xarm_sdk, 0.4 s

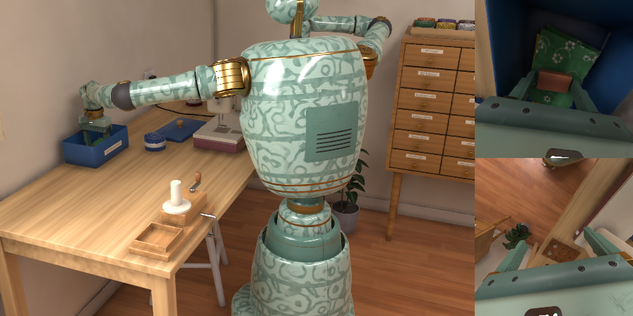R 464 -227 228, 0 0 -100, 1 100 0, 110. L 518 583 31, -1 1 -100, 70 71 0, 70. Base. Camera -1335 834 804, 83 -37 -41, -40 -92 0
right.set_servo_cartesian([464.0, -227.1, 228.3, 179.8, -0.1, 179.6])
right.set_gripper_position(850)
left.set_servo_cartesian([517.6, 582.6, 31.3, 179.9, -0.7, 135.3])
left.set_gripper_position(541)
base.move(0.0, 0.0, 0.0)

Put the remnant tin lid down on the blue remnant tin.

right.set_servo_cartesian([463.8, -227.0, 228.4, 179.7, -0.1, 179.6])
left.set_servo_cartesian([518.8, 583.1, 76.5, 179.9, -0.6, 135.3])
base.move(0.2, 0.0, 0.0)
